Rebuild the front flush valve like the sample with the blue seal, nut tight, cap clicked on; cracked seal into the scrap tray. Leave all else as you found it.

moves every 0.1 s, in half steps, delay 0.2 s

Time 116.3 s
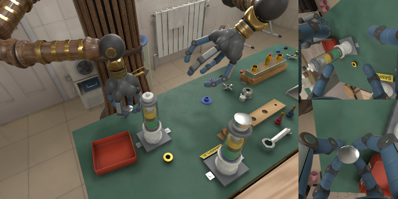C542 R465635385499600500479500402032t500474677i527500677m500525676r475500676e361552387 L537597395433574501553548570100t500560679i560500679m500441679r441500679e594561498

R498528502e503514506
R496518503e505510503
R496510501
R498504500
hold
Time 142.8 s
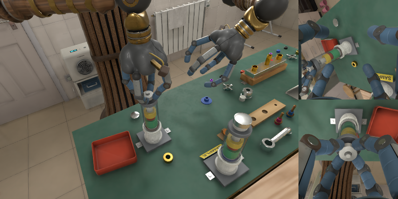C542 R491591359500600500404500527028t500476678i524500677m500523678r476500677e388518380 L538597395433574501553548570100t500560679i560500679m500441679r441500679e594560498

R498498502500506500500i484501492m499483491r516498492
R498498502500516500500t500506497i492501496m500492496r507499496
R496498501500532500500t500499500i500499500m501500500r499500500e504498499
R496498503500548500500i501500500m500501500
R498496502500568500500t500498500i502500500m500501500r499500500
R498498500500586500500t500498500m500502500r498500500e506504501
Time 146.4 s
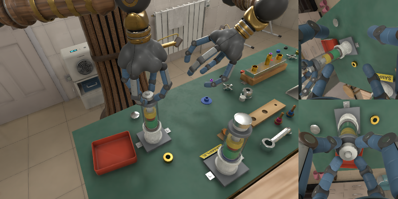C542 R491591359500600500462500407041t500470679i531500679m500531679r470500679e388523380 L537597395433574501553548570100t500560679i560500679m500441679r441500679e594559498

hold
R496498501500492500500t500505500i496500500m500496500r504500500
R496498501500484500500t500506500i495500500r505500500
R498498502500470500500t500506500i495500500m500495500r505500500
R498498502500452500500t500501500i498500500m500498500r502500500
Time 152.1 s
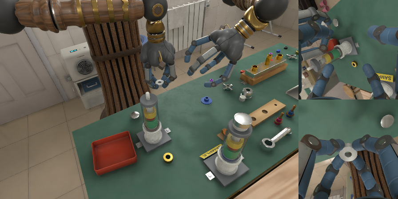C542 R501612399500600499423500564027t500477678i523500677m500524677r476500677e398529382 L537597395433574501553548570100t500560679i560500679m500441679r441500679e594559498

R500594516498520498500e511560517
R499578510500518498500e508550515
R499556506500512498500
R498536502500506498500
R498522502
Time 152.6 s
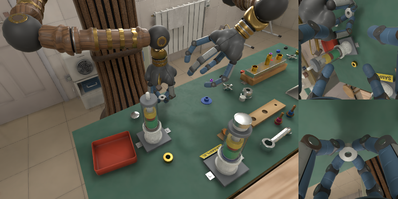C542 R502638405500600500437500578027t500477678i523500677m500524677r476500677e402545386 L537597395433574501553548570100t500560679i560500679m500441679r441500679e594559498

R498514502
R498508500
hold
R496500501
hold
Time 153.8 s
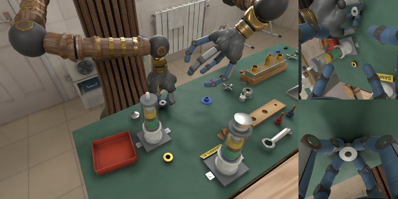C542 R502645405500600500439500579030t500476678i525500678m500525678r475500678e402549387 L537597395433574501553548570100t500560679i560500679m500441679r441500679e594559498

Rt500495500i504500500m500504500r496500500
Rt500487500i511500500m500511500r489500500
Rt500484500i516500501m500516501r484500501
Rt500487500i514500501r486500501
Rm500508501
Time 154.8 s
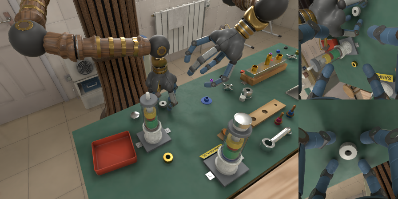C542 R502645405500600500439500579068t500456678i544500679m500543679r456500679e402549387 L537597395433574501553548570100t500560679i560500679m500441679r441500679e594559498

R476430500500528500500i499500500e478470487
R468418491500538500500e469464484
R465408479500544500500e465464485
R465406469502548502500e464464487
R468408462502548502500e468462489
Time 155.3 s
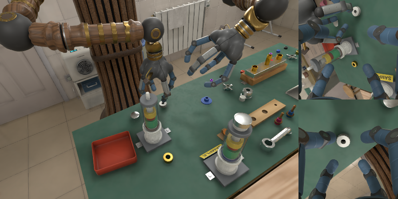C542 R497627403501600499459501591068t500456678i544500679m500544679r456500679e396542384 L537597395433574501553548570100t500560679i560500679m500441679r441500679e594559498

R473410455500548502500e472462490
R474412449500548502500e474462492
R475414443502548502500e479462493
R476420437502546500500e477460493
R482424432500546500500
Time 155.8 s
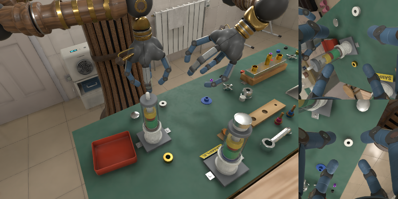C542 R490602391500600500504500600068t500456678i544500679m500544679r456500679e386531381 L537597395433574501553548570100t500560679i560500679m500441679r441500679e594559498

R483428426500548502500
R492442418500548500500
R499460413498546500500
R511494424500542500500e526492500
R522532442500540500500
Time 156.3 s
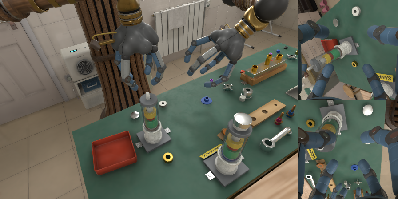C542 R486584370501600500547499588068t500456678i544500679m500544679r456500679e381522380 L537597395433574501553548570100t500560679i560500679m500441679r441500679e594560498

R521554465498530500500
R514558488498518500500
R506568499498510500500
R498584502e507544507
R496578503498500498500e505538505
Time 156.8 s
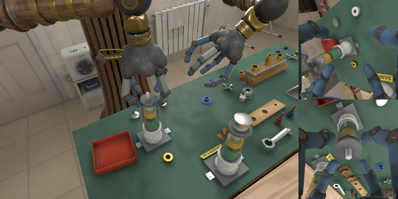C542 R491594359500600501570499571068t500456678i544500679m500544679r456500679e388525380 L538597395433574501553548570100t500560679i560500679m500441679r441500679e594559498

R496558503e505532505
R498538502e507520503
R498522502e507514503
R498512502e507512503
R496508503
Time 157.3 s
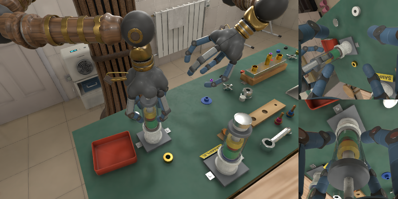C542 R491611359500600500571500571068t500456678i544500679m500544679r456500679e388534381 L537597395433574501553548570100t500560679i560500679m500441679r441500679e594559498

R496506503
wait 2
Ri498500500m500499500r502500500 Lt500499500i498500500m500502500r502500500
Rt500506500i492500500m500493500r505500500 Lt500493500i493500500m500508500r508500500
Rt500510500i495500500m500490500r505500500 Lt500488500i488500500m500513500r512500500
Ri494500500m500495500r505500500 Lt500488500i488500500m500513500r513500500
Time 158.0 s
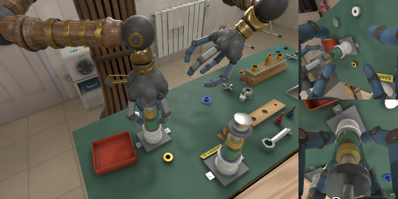C542 R491613359500600500571500571068t500456678i544500679m500544679r456500679e388535382 L537597395433574501553548570099t500560679i559500679m500441679r441500679e594559498

Ri495500500m500495500r505500500 Lt500488500i488500500m500513500r513500500
Rt500500499i499500500m500499500r502500500 Lt500489500i488500500m500506500r511500500
Rt500504498i494500497m500492497r506500497 Lt500495500i495500500m500506500r506500500
Rt500509496i487500494m500485494r512500495 Lm500502500r501500500
Rt500513495i482500492m500481492r516500493 Lt500497499i495500498m500508498r506500498
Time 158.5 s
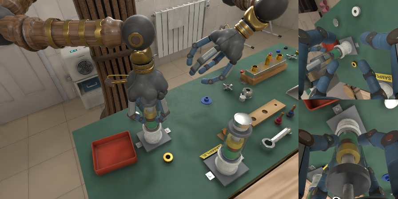C542 R491613359500600500571500571054t500463679i537500680m500537680r463500679e388535382 L537597395433574501553548570064t500542679i542500679m500458679r459500679e594559498

Ri483500493 Lt500499500i498500500m500502500r502500500
Lt500498500i496500499m500504499r504500499
Ri484500493 Lt500494498i491500497m500509497r509500497
Lt500499500i500500501m500499500r499500500
R498490500
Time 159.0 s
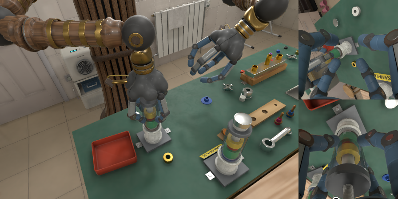C542 R491613359500600500571500571051t500465678i536500678m500536679r464500678e388535382 L537597395433574501553548570055t500538679i538500678m500463679r464500679e594559498

R498478500 Li504500502
R496458503
R496438503 Li501500500
R496416501e505456493
R496398501e507444493
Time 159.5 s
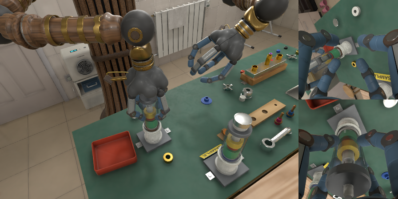C542 R491608359500600500571500571051t500465678i536500678m500536679r464500678e388533381 L537597395433574501553548570055t500537679i537500679m500463678r463500678e594559498

R498390502e507440495
R498388502
R496394501
R496402499 L496498501
R487434480500508500500e504464499 L482492490499500494500e497498490
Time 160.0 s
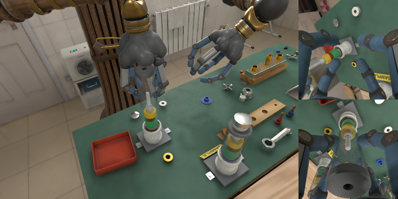C542 R491582359500600500571500571051t500465678i536500678m500536679r464500678e388519380 L537597395433574501553548570055t500537679i538500679m500463678r463500678e594559498

R473474457500520500500e494482501 L464486477500500486500e498474460
R460516435500528500500e488508500 L441478460500500476500e498448432
R454544422500532500500e486522498 L425470446499500468500
R454560422500532500500 L418464441499502466500
R457566428500532500500 L416462440499500464500
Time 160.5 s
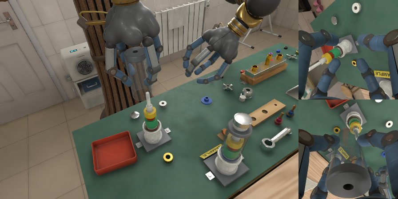C542 R486569351500600500579500561051t500465678i536500678m500536679r464500678e385512380 L531595390440580501557542570055t500537679i538500679m500463678r463500678e594554491

R460572433498534500500 L416462442499500464500
R462576437498534498500 L417464444499500466500e442420385
R465580443498534498500 L417468444499500466500e428422385
R466584446498534500500 L416470442499500464500e412426386
R470590450498534500500 L419482443499500466500e403440395
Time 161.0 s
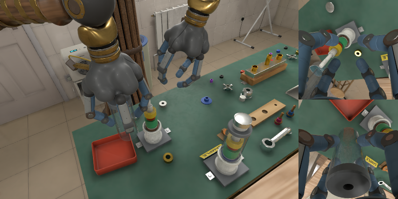C542 R475588330500600501594500533051t500465678i536500678m500536679r464500678e382522380 L510586373470595501569521570055t500537679i538500679m500463679r463500678e584533462

R475592455498532500500 L428496448498502470500e404456411
R479596465498532500500 L453524467497502480500e431488444
R486596476498532498500i484499494m501482492r514501494 L480552489498500488500e464518475
R494582487496528501500 L500576502e485540492
R499562496496520501500 L503588506e494548501
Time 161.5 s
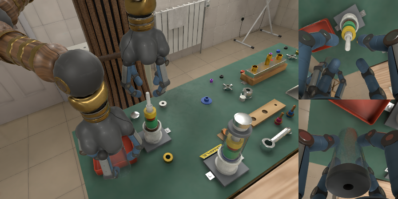C542 R467614316500600501600500502051t500465678i536500678m500536679r464500678e385534381 L491585359498600501573501569055t500537679i538500679m500463679r463500678e561519438

R500542502498512500500 L503578506
R500526502 L501556504
R501514504 L500534502
R499508504 L498524502
R499502504 L498514502
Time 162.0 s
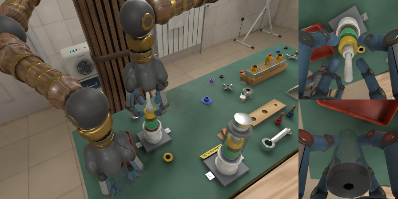C542 R466630314500600500599500486051t500465678i536500679m501536679r465500678e388543383 L491605359500600500572500569055t500537679i538500679m500463679r463500678e559529437

L501508504
L501504504
hold
hold
hold
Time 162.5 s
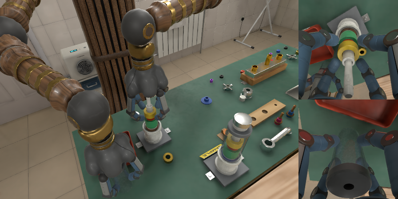C542 R466631314500600500599500486051t500465678i536500679m501536679r465500678e388543384 L491610359500600500572500569055t500537679i538500679m500463679r463500678e559532438

hold
R501498504
L501498504
hold
R501496504
L500498502
hold
R500498502t500507497i490500496m500489495r508500497 Lt500496500i495500499m500504500r504500500
Rt500501499i498500499m500498499r501500499 Lt500491500i489500499m500509500r509500500
R499498504t500499500i501500500m500501500r499500500 L500498502t500498500i496500499m500503499r503500499
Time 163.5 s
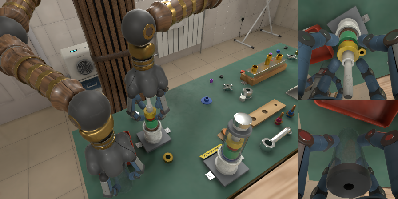C542 R466631314500600500599500486051t500465678i536500679m501536679r465500678e388543384 L491610359500600500572500569055t500537679i538500679m500463679r463500678e559532438

Rt500499500i501500500m500501500r499500500 Lt500500501i500500501m500501500r501500500
Rt500498500i502500500m500502500r498500500 Lt500496500i497500500m500504500r504500500
Rt500497500i502500500m500502500r498500500 Lt500495500m500503501r503500501
Rt500496500i504500500m500504500r496500500 Lt500495500m500504500r504500500
Rm500504500r497500500 Lt500497498i496500498m500504498r504500498
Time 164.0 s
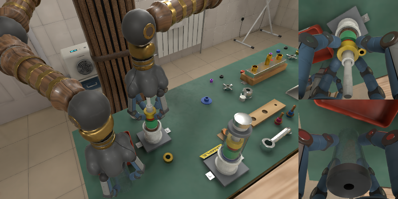C542 R466631314500600500599500486056t500462678i538500679m500538679r462500678e388543384 L491610359500600500572500569044t500532679i532500679m500468679r468500679e559532438

Ri503500500r497500500 Lt500493496i490500495m500511495r510500495
Rt500499500 Lt500489494i483500492m500516492r516500492
L500494502m500516492
Rr499500501 L499486504
L499472504m500515493
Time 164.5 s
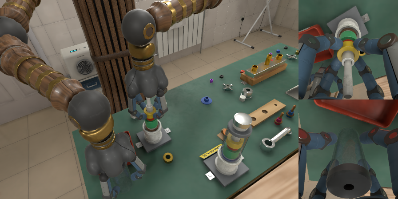C542 R466631314500600500599500486065t500458678i542500679m500542679r458500678e388543384 L491610359500600500572500569035t500527678i527500677m500472678r473500678e559532438

L500452502e499476496
R500488502 L500430502e501460496
R500466502 L500408502e499454494
R499438504 L501400504e495452491
R499412504e498454488 L503406508500498500500e498454498
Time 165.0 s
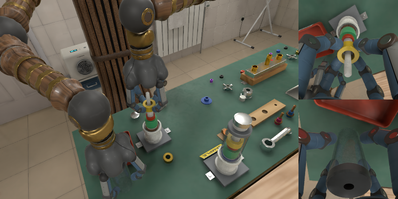C542 R466631314500600500599500486065t500458678i543500679m500543679r457500679e388543383 L491599359500600500572500569034t500526678i527500678m500473678r473500678e560526438

R499400506500498500500 L515428518500496500500e511468506
R506406515500494500500 L544466538500492500500e536486527
R517422532500486500500 L567504555500488500500
R531430556502478500500 L574532562500486502500
R539434575502474500500 L570550560502486502500
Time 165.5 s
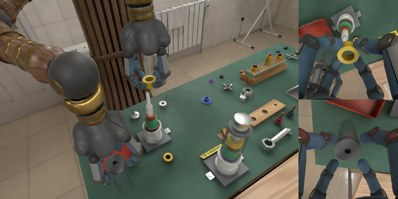C542 R466609315500600499599500488065t500458678i543500679m500543679r457500679e383531381 L495579363500600499570500571034t500526678i527500678m500473678r473500678e566515441

R545440584500474502500 L565566557502488500500e549540555
R545446586500474502500 L558572552502488500500e540538551
R546450588502472500500 L551578547500486500500e536544551
R546456590502472500500 L544586540500486500500e527550545
R546462594502472500500e528486500 L540590535500486498500
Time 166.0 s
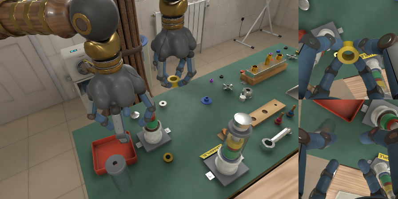C542 R477592334500600499599500511065t500458678i543500679m500543679r457500679e382524380 L514594378500600500560500580034t500526678i527500678m500473678r473500678e582524458

R545474586502474500500e533490501 L533594531500486498500
R534496568502480500500e529502502 L524596525500486500500
R523526547502486500500e523520503 L519598519500488500500
R509562521e517538504 L512598514500488500500
R499578506502498500500e509544505 L507588507500488498500
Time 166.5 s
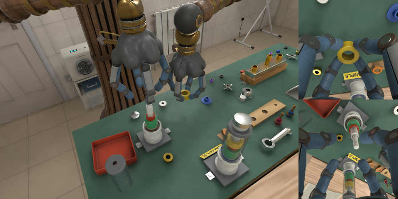C542 R490584357500600499594500534065t500458678i543500679m500543679r457500679e387521380 L525620387500600500549501587034t500526678i527500678m500473678r473500678e588538469

R496572501e505542505 L503568504500490498500
R496554501e505528503 L499544504
R496534503e505520503 L499528504
R499520504 L498518502
R498512502 L498510500500498500500
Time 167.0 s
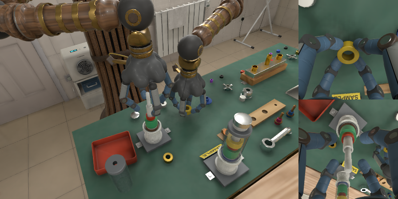C542 R491602359500600500593500537065t500458678i543500679m500543679r457500679e388530381 L527641389500600500541500591034t500526678i527500678m500473678r473500678e586550473

R496508503 L496506501
R498502500
L498498502
hold
hold
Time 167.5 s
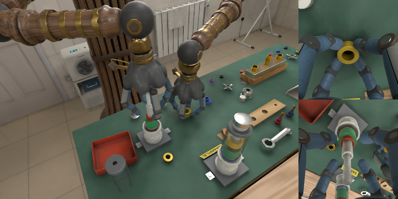C542 R491606359500600500593500537065t500458678i543500679m500543679r457500679e388532381 L527645389500600500540500592034t500526678i527500678m500473678r473500678e585552472

hold
hold
R496498501 L496498499
R494498501
hold
hold
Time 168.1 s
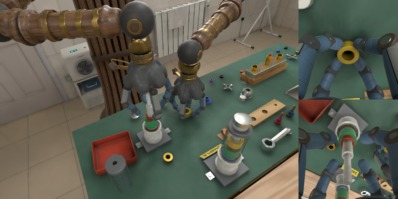C542 R491606359500600500593500537065t500458678i543500679m500543679r457500679e388532381 L527645389500600500540500592034t500526678i527500678m500473678r473500678e585552472

hold
Rt500503501i495500500m500495500r505500500 Lt500494497i490500495m500509496r509501496
R498498500t500509501i490500500m500490500r511500500 Lt500499499i498500499m500502499r502500499
Rt500511500i488500500m500488500r513500500 Lt500501500i501500500m500499500r499500500
Rt500513500i487500500m500487500r513500500 Lt500501500i501500500m500499500r499500500
Rt500513500i487500500m500487500r514500500 Lt500502500i502500500m500498500r498500500
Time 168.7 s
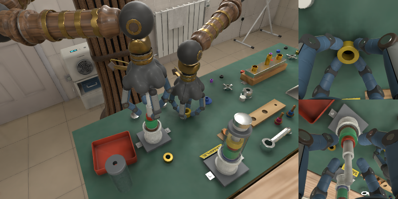C542 R491606359500600500593500537053t500464679i536500679m500536679r464500679e388533381 L527645388500600500540500592036t500528678i528500678m500472678r472500678e585552472

Rt500512500i487500500m500487500r514500500 Lt500502500i502500500m500498500r498500500
Rt500502499i496500498m500496498r505500498 Lt500508500i508500500m500492500r492500500
Rt500506497i490500495m500490495r510500495 Lt500513501i513500501m500487501r487500501
Rt500504500i495500500m500496500r503500500 Lt500517501i518500501m500483501r482500501
Rt500504499i495500499m500496499r506500498
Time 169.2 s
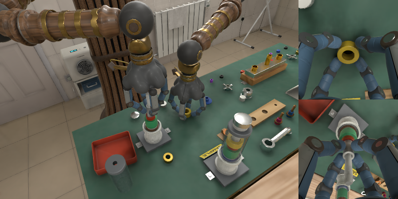C542 R491605359500600500593500537022t500479679i521500678m500520678r481500679e388532381 L527645388500600500540500592048t500534678i533500678m500466678r466500678e585552472

Rt500506496i489500494m499490494r512500493 Lt500507500
Rt500510493i483500489m499483490r518500489 Lm500497500
Ri484501490m499485491
Rt500509495r516500491
L498498502
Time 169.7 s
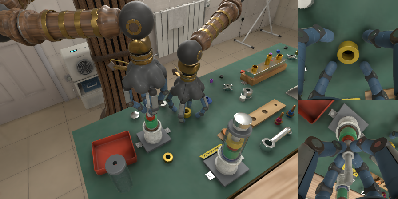C542 R491606359500600500593500537015t500482677i518499678m501517677r483500678e388533381 L527645388500600500540500592078t500549679i549500679m500451679r451500679e585552472

hold
R498494502m499486492
R498486502
R496470503
R496448503
R498424502e505460495 L498490502
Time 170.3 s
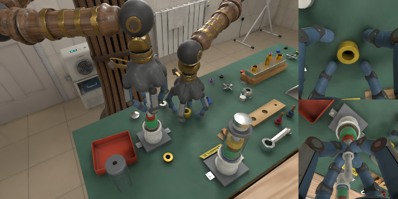C542 R491604359500600500593500537015t500482677i518499677m501517677r483500678e388532381 L527645389500600500540500592079t500549679i549500679m500451679r450500679e585552472

R498404502e509450495 L498470502
R496392503e512446496 L498448500501492504500
R496388503e510442497 L497438496504470514500
R494396503e508446497 L493436491507452523500
R487418506e502462500 L490438485510446527500e501510506
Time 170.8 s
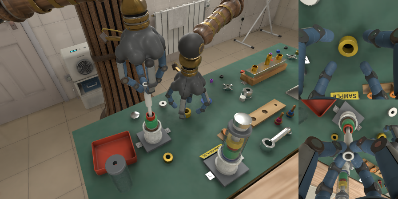C542 R491580359500600500593500537015t500482677i518499677m501517677r483500678e388521380 L527637388497600501535500594079t500549679i549500679m500451679r450500679e587549473

R472450514500498500500e484478498 L487436478510444527500e497510505
R444504529500496500500i485503491r516499491e451510499 L478444475510444529500e492520501
R424540536502496500500e429530498 L473448470510446529500
R419562538502496500500 L466454465510446527500
R423574538502496502500 L462460463508446527500e485524496
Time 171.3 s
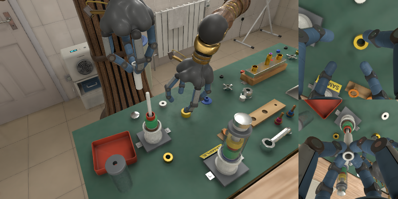C542 R483568363501600499592500539015t500482677i518500677m500517677r483500678e382512379 L523620383471596502484494599079t500549679i549500679m500451679r450500679e588552476

R431578537502496502500 L460466461508444527500e484524498
R435582536500496500500 L458476464508444527500e482532501
R438588533500496500500 L452484463508446527500e480540501
R444590529500496500500 L448490463508446527500e478544503
R449594526502496500500 L446498466508444527500e477550507
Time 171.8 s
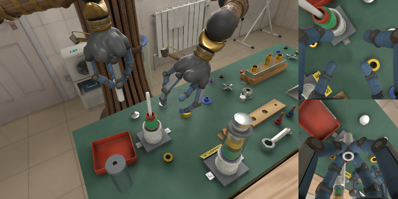C542 R463589373501600499591500542015t500482677i518500677m500517677r483500678e360525382 L511611372450586490441475577079t500549679i549500679m500451679r450500679e585559476

R457596523500496502500 L445504468506448525500e475552510
R464598517500494502500 L443510470505456521500e472546504
R474592514 L446514474504468516500
R485576508500498500500 L450514477
R495556505 L457512480
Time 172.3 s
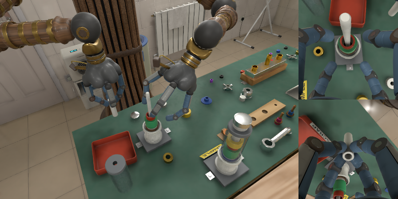C542 R452616379500600500589500546015t500482677i518500677m500517677r483500678e348539388 L496611362441575471421454540079t500549679i549500679m500451679r450500679e579570478

R496536503 L472508486
R498520502t500508496 L483504492
R500510502 L490500498
R501506504 L492500499
R500502502
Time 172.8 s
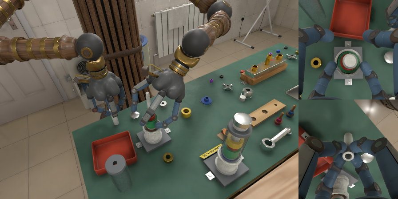C542 R450628380500600500588500547015t500482677i518500677m500517677r483500678e347548391 L488614357441575469420453538079t500549679i549500679m500451679r450500679e573573473

hold
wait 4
R501498504
R501500504500498500500 L501498504
hold
R500498502
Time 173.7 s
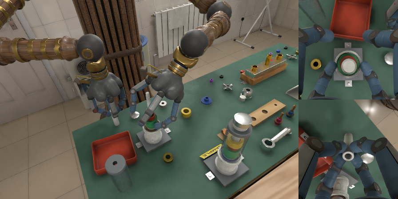C542 R450629380500600500588500547015t500482677i518500677m500517677r483500678e347548391 L487614357441574469420453538079t500549679i549500679m500451679r450500679e573574473

hold
Lt500508500i505500500m500504500r504500500
Lt500509501i506500501m500503501r503500501
Lt500510501i506500501m500503501r503500501
Lt500509500i506500500m500504500r504500500
Lt500508500i505500500m500505500r505500500
